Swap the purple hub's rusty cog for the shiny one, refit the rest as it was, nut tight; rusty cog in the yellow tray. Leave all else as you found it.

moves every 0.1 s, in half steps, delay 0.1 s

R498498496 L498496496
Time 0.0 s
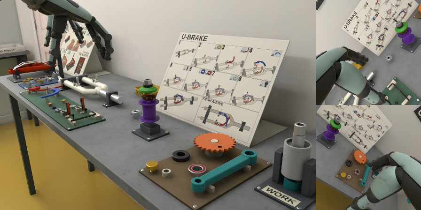C519 R464521387500600500588500548081t513490603i518589604m503590605e484472313 L431524474500600500412500452081t513510603i518411604m503411605e339499474

B503503502
B511509505
R501498502 B522518510
L503504510 B532526515
B539533520
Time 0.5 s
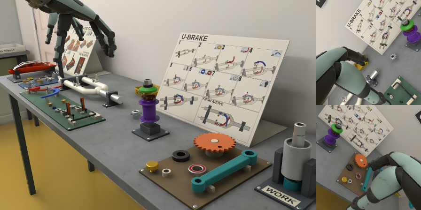C519 R465520395500600501587500550081t513490603i518589604m503590605e487473320 L430522481500600501413500450081t513510603i518411604m503411605e340500479

B544537522
B546539523
B545538522
B542535521
B536530518
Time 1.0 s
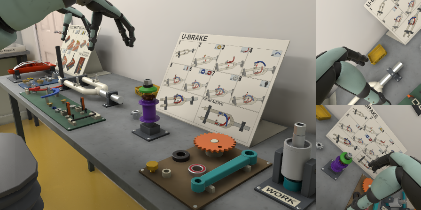C519 R472521435500600499582501557081t513490603i518589604m503590605e498472358 L430524517500600500418500443081t513510603i518411604m503411605e339499504

B528524514
B518515509
B507506504
hold
hold
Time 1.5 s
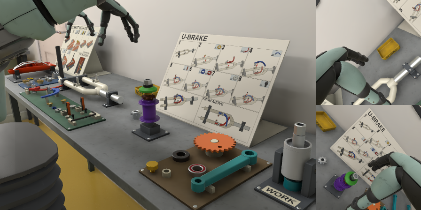C519 R473521452500600499580501560081t513490603i518589604m503590605e504472379 L428524533500600499420500440081t513510603i518411604m503411605e337499518

hold
hold
hold
hold
hold
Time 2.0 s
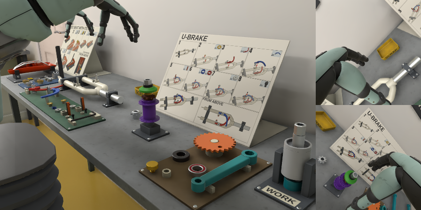C519 R473521451500600499580500560081t513490603i518589604m503590605e503473380 L428524532500600500420500440081t513510603i518411604m503411605e337499518

hold
hold
hold
hold
Li501500500m501500500
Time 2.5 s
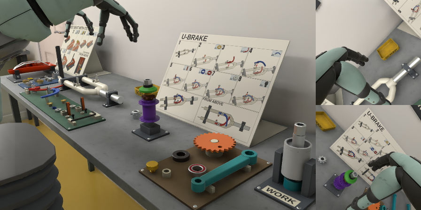C519 R473521450500600500580500560081t513490603i518589604m503590605e503472380 L428523531500600500420500440081t513510603i518411604m503411605e337499518

Li502500500
Lm502500500
hold
hold
hold
hold
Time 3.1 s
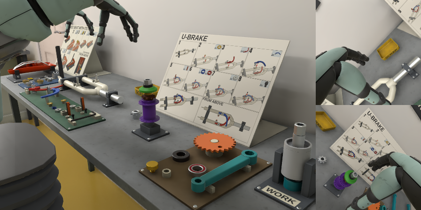C519 R473521450500600500580500560081t513490603i518589604m503590605e503472380 L428523531500600500420500440081t513510603i520411604m506411605e337499518

R506498490 L506498490500504500500t500498501i500505501m500503500
R515498481 L514500479500510500500t500492501i500511501m500508500
R528498469 L527504465500520500500t500488501i500514501m500512500
R541498455 L540508453500528500500t500489501i500511500m500512500
R555498443 L547510445500534500500t500491500i500511500m500512500
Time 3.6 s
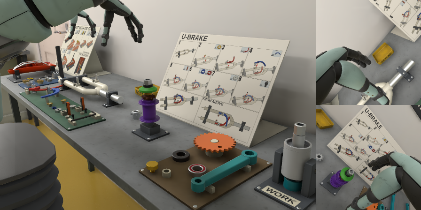C519 R477521446500600500580500560081t513490603i518589604m503590605e505473375 L432525526500600500414500449068t513502604i520424606m506420605e340502520

R566498432 L550510441500536500500t500495499i500511500m500512500
R570496428 L552512440500536500500t500497498i500511500m500512500
R569496426 L552512440500536500500t500492499i500505500m500507500e568544513
R569498426 L550510441499536498500t500489500i500504500m500505500
R570498428 L550512441499536498500t500497500m500501500
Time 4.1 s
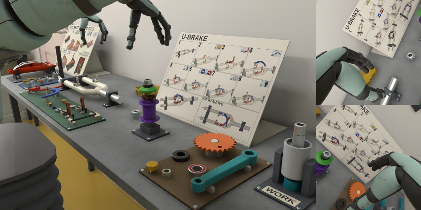C519 R496521428500600500580500560081t513490603i518589604m503590605e509477348 L446529511499600500402499481041t513491604i520438606m505436605e356512524

R570498428 L550512441500536500500t500491499i500507498m500507498
R570498428 L550512441500536500500t500499500i500501500m500502500
R570498428 L550512441499536498500t500496500i500499500
R570496428 L550512441499536498500t501486497i500505499m500506498e573534488
R568496429 L549512444499534498500t500498500i500499500m500499500e575532482
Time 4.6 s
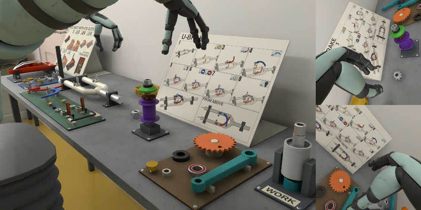C519 R515521408500600500580500560081t513490603i518589604m503590605e501481321 L460533495499600500401499515030t513483604i520441605m505440605e375520524

R566498432 L549512444502536499500e571528480
R557498442 L548512442502536499500e572524477
R545498453 L548512442499536498500
R530496468 L547512445499536498500
R517496482 L547510445499534498500
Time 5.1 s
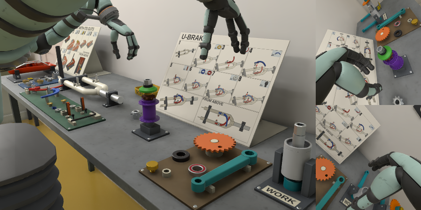C519 R531522392500600500580500560081t513490603i518589604m503590605e491482307 L475537479500600500412500548030t513482604i520440605m506439605e394527518

R505496493 L547512445500534500500
L547512445500536500500
R497496499 L545510448499534498500e563512452
L540510451499530498500
L528506464499522498500
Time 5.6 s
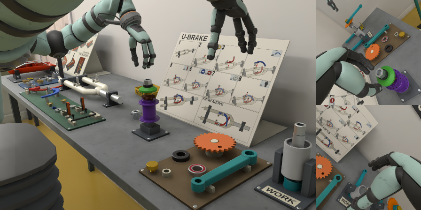C519 R533521390500600500580500560081t513490603i518589604m503590605e490482305 L488541464499600500432500574030t513482604i520440605m506439605e412529507

L516502480501512497500
L504498491501506497500
hold
hold
hold
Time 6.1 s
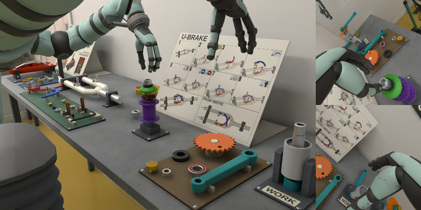C519 R533521390500600500580500560081t513490603i518589604m503590605e490482305 L492542460500600500440500580030t513482604i520440605m506439605e418529502

hold
hold
R496496500 L496496502
R494494501 L495494503
hold
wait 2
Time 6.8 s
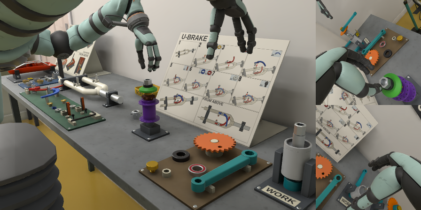C519 R533521390500600500580500560081t513490603i518589604m503590605e490482305 L492541460500600500439500580030t513482604i520440605m506439605e418529503

L497504499
L498512501500498500500
L496522502
L496528502
L496528502500498500500
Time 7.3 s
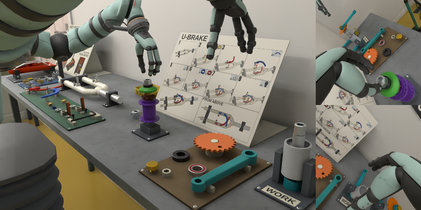C519 R533521390500600500580500560081t513490603i518589604m503590605e490482305 L492546460500600500439500579030t513482604i520440605m506439605e417531502

L498522501t500498500i500502500m500502500
L497518499t500497500i500501500m500501500
L496514500t501488498i500505499m500505499
Lt500499500i500501500m500501500
Lt501491498i500505499m500505499
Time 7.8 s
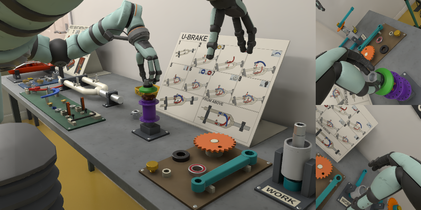C519 R533521390500600500580500560081t513490603i518589604m503590605e490482305 L492551460500600500438500579022t513477604i520443605m505442605e416535502

Lt501488497i499506499m500506499
Lt502481494i499509498m499509497
Lt502478491i499509497m499508496
hold
L499498498498498501500t502477491i499512496m500509497
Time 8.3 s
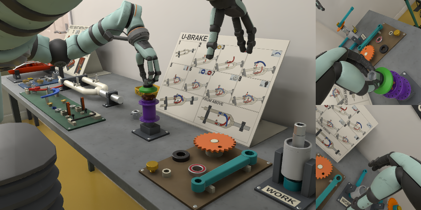C519 R533521390500600500580500560081t513490603i518589604m503590605e490482305 L491552461500600500438500578015t513474603i520446604m505447603e416535502

L499496498498490501500
L498496496500476500500
L498498496502452499500m500507497e488510507
L498498496500430500500
L498496496500412500500e491498509
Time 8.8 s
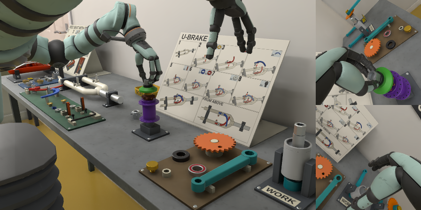C519 R533521390500600500580500560081t513490603i518589604m503590605e490482305 L491552461500600500419499559013t511474603i521448604m505449603e414536503

L499496498500402500500t506476490
L499498498500400500500
L499498498500400500500e533474485
L501496497500406500500
L501496497502418499500t506482494i498508498m500506498
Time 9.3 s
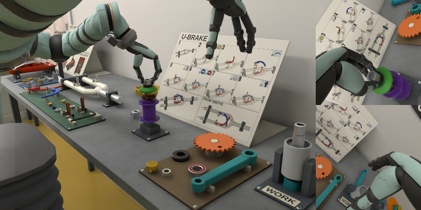C519 R532521390500600500580500560081t513490603i518589604m503590605e490482305 L491552461499600500404499473013t510474603i521448604m505448604e416532503

L501496497502442499500t502494498i499503499m500502499
L502496499501464497500t500501500i500499500m500499500
L500496500500482500500
L499496498500494500500t501501500i500497500m500498500
Lt502501500i500497500m500497500
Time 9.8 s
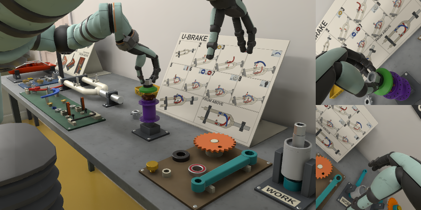C519 R533521390500600500580500560081t513490603i518589604m503590605e490482306 L492551460499600500421499439017t508477604i521447604m505447604e423525499

R496496500 Lt502504500i500495500m500494500
Lt503505501i500496501m500493501
Lt503504501i500496501m501496501
L496496505
L500496521500506500500t501500500i499499500
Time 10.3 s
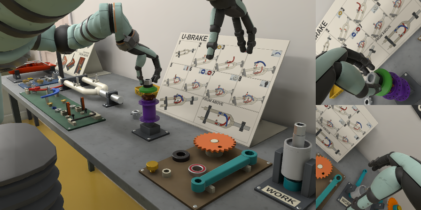C519 R533521390500600500580500560081t513490603i518589604m503590605e490482305 L492551460500600500421500438029t512482604i521441605m505440605e423525499

L504496532500512500500i499499500
L504498511500514500500
L505498484500514500500m500499501
L516496471500514500500t502497500
L520496471499514498500t503496500
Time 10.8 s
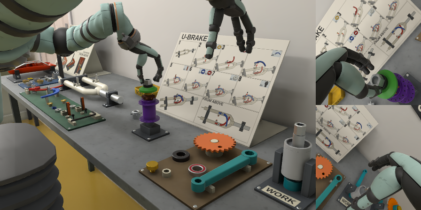C519 R532521390500600500580500560081t513490603i518589604m503590605e490482305 L493551462499600500415499448033t510485604i520440605m506439605e421527500

L495498466499512498500t504494500e505514488
L465498465500514500500t502495499
L461496496500514500500t500499500
L472496533500514500500t499501500
L476496547500514500500
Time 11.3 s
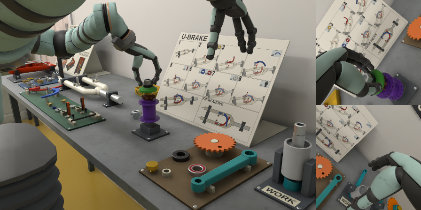C519 R533521390500600500580500560081t513490603i518589604m503590605e490482305 L490551457500600500409500459030t513481604i520440605m506437606e421529500

L478496544500514500500m499503499
L509498529500514500500
L541498509500514500500i500503500
L534498488500514500500i500501500
L512496471500514500500
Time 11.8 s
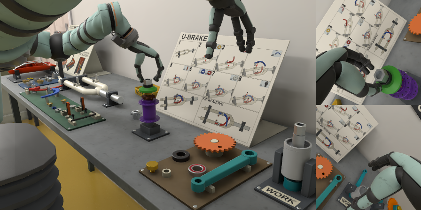C519 R532521390500600500580500560081t513490603i518589604m503590605e490482305 L493551464499600500404499472030t512482604i520439605m505439605e416531504

L506496465499514498500
L508496464499512498500t505497500
L483496468500512500500t505494500
L456496478500514500500t503495500
L464496508499514498500t500498500
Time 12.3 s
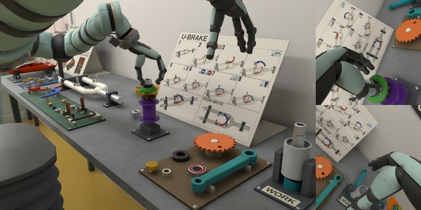C519 R533521390500600500580500560081t513490603i518589604m503590605e490482305 L492551456499600500401499485030t513482605i520440605m505439605e419531501

L484496538499514498500t499500500e471516518
L491498550500514500500e468516517
L494498547498514501500
L518498524500514500500
L541498496500514500500
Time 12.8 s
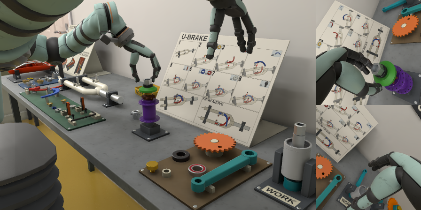C519 R533521390500600500580500560081t513490603i518589604m503590605e490482305 L489551465500600500400500498030t513481605i520438605m505439605e411534506

L529496478500514500500
L501498468500514500500
L494496464500514500500
L496496463500514500500t505497500
L474496473500514500500t505494499
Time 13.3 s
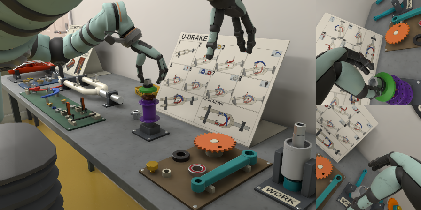C519 R532521390500600500580500560081t513490603i518589604m503590605e490482305 L494551458499600500401499512035t510487605i520439605m505439605e415534502

L451498490500512500500t503494499
L468498517499512498500t500498500
L497496540499514498500t499500500
L507496551500514500500t499501500
L507498546500514500500
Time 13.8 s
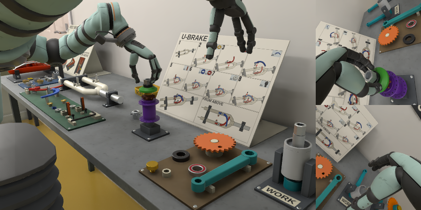C519 R533521390500600500580500560081t513490603i518589604m503590605e490482305 L489551461500600500403500525030t513481604i520439605m505438605e411536505

L524498514500514500500
L539498483500514500500e538500470
L520496469500514500500e530504475
L490496469500514500500
L482496467500514500500
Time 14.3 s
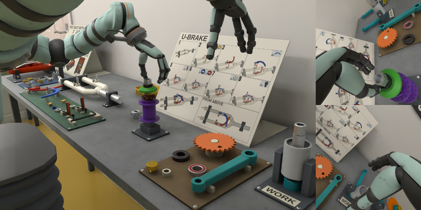C519 R533521390500600500580500560081t513490603i518589604m503590605e490482305 L495551461499600500407499538032t509484604i520439605m505439605e415536503

L484496466500514500500t505497500
L467496481499514498500t505494500
L451496506500512500500t503494500
L475498525500514500500t500498500
L509498538498514501500t499500500
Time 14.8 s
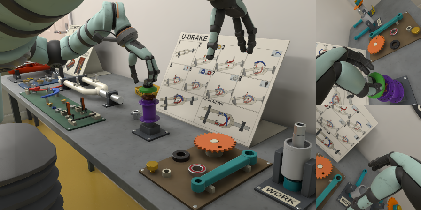C519 R533521390500600500580500560081t513490603i518589604m503590605e490482305 L487551457500600501413500550029t514481604i520439605m505439605e412537504

L522498545498514501500
L522498540500514500500
L526496506502514499500
L529496470502514499500
L508496464502512499500
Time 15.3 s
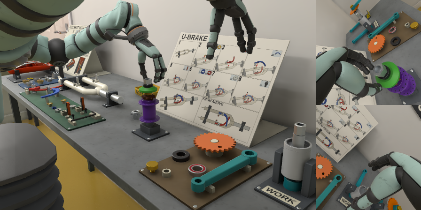C519 R533521390500600500580500560081t513490603i518589604m503590605e490482305 L495551463499600500421500561030t513482604i520439605m505439605e414535504

L480496472500512500500e501510493
L474496473499514498500
L478496473499514498500t504497500
L486496496500514500500t505494500
L495496523498514501500t504494500
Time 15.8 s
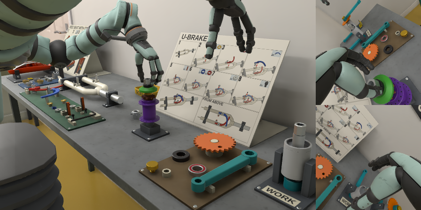C519 R532521390500600500580500560081t513490603i518589604m503590605e490482305 L491551456500600500430500571034t512485605i520439605m505439605e416536501

L498498526t502495499
L498498513500502500500t500498500
Lt499500500
Lt498501500
L499498498t499501500
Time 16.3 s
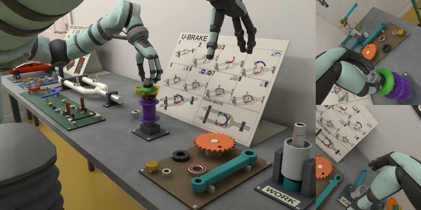C519 R533521390500600500580500560081t513490603i518589604m503590605e490482305 L492551460500600500433500574029t514481605i520439605m505439605e415536502

L517498498t499501500
L529498495
L510498493
L480496488
L471496480
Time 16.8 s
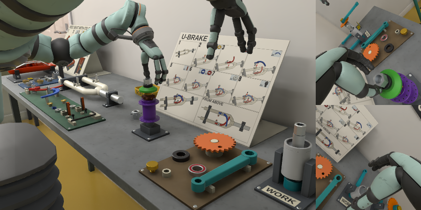C519 R533521390500600500580500560081t513490603i518589604m503590605e490482305 L495551459499600500433500574032t510484605i520439605m505439605e418535500

L472496474t504496500
L464496492t505494500
L459496520t503494499
L485498531t501498500
L519498531t499501500e510500493
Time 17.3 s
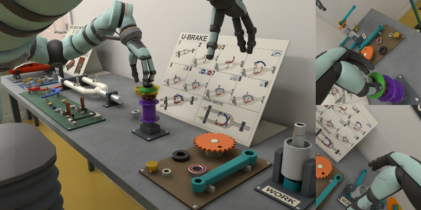C519 R533521390500600500580500560081t513490603i518589604m503590605e490482305 L487551459500600500433500574029t514480604i520439605m505439605e412536504

L533498535m500501500
L532498533
L528498501
L522496465
L501494463
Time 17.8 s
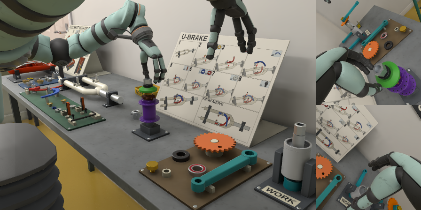C519 R533521390500600500580500560081t513490603i518589604m503590605e490482305 L495551463499600500433500574030t513482605i520439605m505439605e416535501

L476496477
L471498477
L474496473t504497500
L464496492t505494500
L457496521
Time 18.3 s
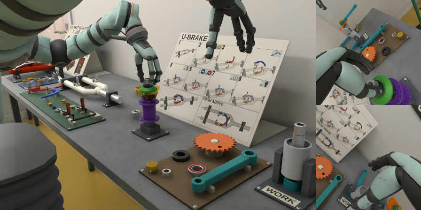C519 R532521390500600500580500560081t513490603i518589604m503590605e490482305 L490551456500600500433500574033t512485605i520439605m505439605e416536501

L483498532t501498500
L520498532t499500500
L534498534e520496487
L532498533
L528498501
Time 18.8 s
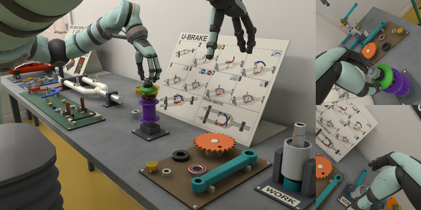C519 R533521390500600500580500560081t513490603i518589604m503590605e490482305 L492551464499600500433500575031t513481605i520437606m505439605e414535503

L522496465
L500496462
L476496477
L471496477
L474496473t505497500
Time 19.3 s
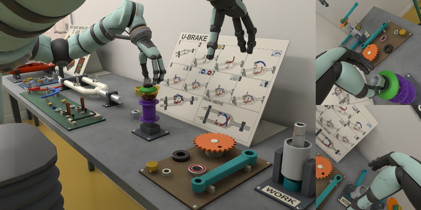C519 R533521390500600500580500560081t513490603i518589604m503590605e490482305 L493551459500600500433499574033t509485605i520439605m505439605e417535501

L464496492t506495499
L457496521t504494499
L485498531t501498500
L520498532t499500500
L533498535e517494486
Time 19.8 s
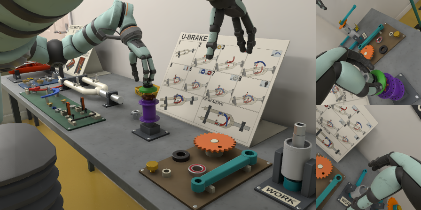C519 R532521390500600500580500560081t513490603i518589604m503590605e490482305 L488550460500600500433500574030t514481604i520439605m506437606e412536504

L532498533e517496486
L528498501
L522498465
L500494462
L476496477
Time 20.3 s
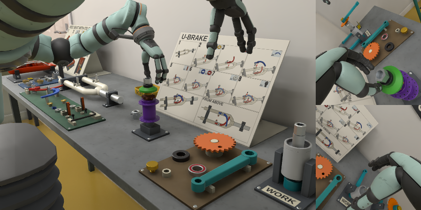C519 R533521390500600500580500560081t513490603i518589604m503590605e490482305 L496551460499600500433500574030t513482604i520439605m505439605e418534500

L471496477
L474496473
L464496492t504495500
L457496521t503494500
L485498531t501498500
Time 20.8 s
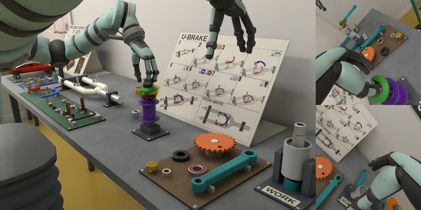C519 R533521390500600500580500560081t513490603i518589604m503590605e490482305 L488550457500600500433500574031t513483604i520439605m505439605e415536502

L519498531
L533498535t499501500
L532498533
L528498501e524498478
L522496465
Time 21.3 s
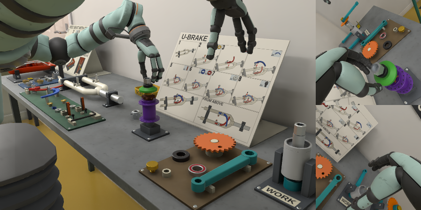C519 R533521390500600500580500560081t513490603i518589604m503590605e490482305 L494551465499600500433500574030t513482604i520439605m505439605e415534503

L501496463
L476496477
L471496477
L479496475
L490496499t502495500
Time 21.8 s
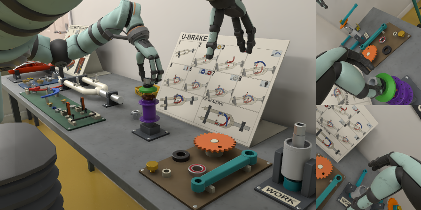C519 R532521390500600500580500560081t513490603i518589604m503590605e490482305 L492550457500600500433500574034t512486605i520439605m505439605e417535501

L496498527t501494500
L498498526t500495499
Lt500498500
Lt499501500
hold
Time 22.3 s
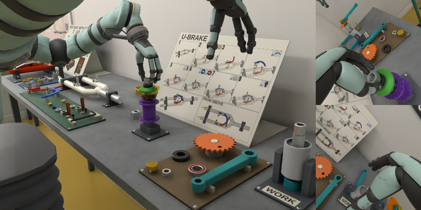C519 R533521390500600500580500560081t513490603i518589604m503590605e490482305 L492550460500600500433500574028t513480604i520439605m505439605e415535502

hold
L498498501500490500500
L498498501500478500500t500501500
L496498502500470500500
L496496500499468498500t500499500i500502500m500502500
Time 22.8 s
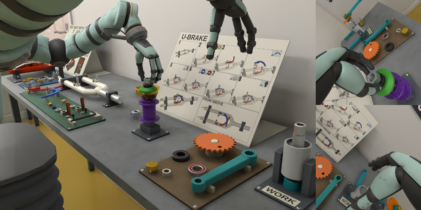C519 R533521390500600500580500560081t513490603i518589604m503590605e490482305 L492551460499600500425499567030t513482605i520439605m505439605e415535503

L496496500501470497500t500495499m500502499
L497496499502474499500t500498500m500502500
L497496499500486500500
hold
hold
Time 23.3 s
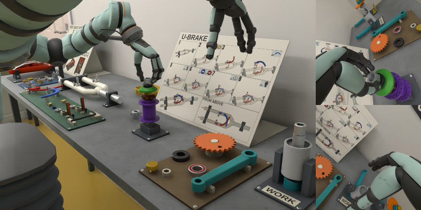C519 R533521390500600500580500560081t513490603i518589604m503590605e490482305 L492550460500600500413500549026t513480605i520441605m505442605e413535504

L498498501500500500500t500498500i500503500m500503500
Lt500495500i500505500m500505500
L496496500i500505500m500505500
Lt499500500i500505500m500505500
Lt500501500m500501500
Lt500495499i500501499m500502499
